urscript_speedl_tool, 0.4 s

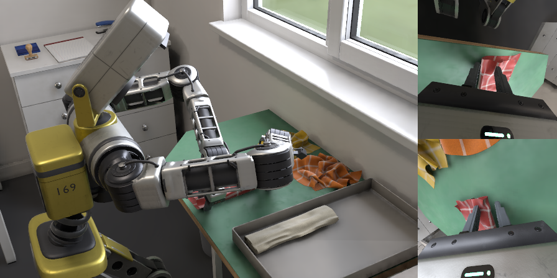R 124 852 1199, -11 90 42, 39 43 -82, 33. L -55 851 1114, -18 91 38, -39 -42 82, 33. Base. Camera 875, -3 50 86, 100 5 0

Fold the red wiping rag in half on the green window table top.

speedl(in_tool([0.001, -0.023, 0.000, 0.01, 0.00, 0.00]), a=5) # right
rq_move(162) # right
speedl(in_tool([0.001, 0.022, 0.000, 0.00, 0.00, 0.00]), a=5) # left
rq_move(163) # left
set_base([0.000, 0.000, 0.000])
